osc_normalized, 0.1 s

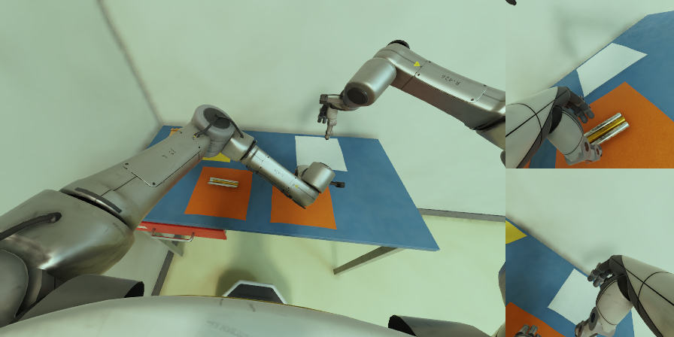R 669 -201 416, 1 0 -100, 100 -1 1, 77, tips 11 5 134, 25 100 135, 6 97 135, -11 97 131. L 569 -171 177, -1 0 -100, -100 -5 1, 49, tips 13 -18 134, 25 -83 135, 6 -84 135, -11 -84 132. Base. Head 6 50. Camera 133 5 795, 64 7 -77, 11 -99 0

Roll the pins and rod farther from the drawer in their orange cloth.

[-0.003, -0.062, -0.066, -0.010, -0.015, 0.001, -0.20, 0.003, 0.023, 0.000, 0.001, -0.021, -0.001, 0.000, -0.020, 0.000, 0.000, -0.023, 0.000, 0.014, 0.024, 0.017, 0.001, -0.013, 0.000, 0.24, 0.006, -0.045, 0.000, 0.000, 0.025, 0.000, 0.000, 0.013, 0.000, 0.000, 0.013, 0.000, 0.000, 0.000, 0.000, 0.000, 0.000]
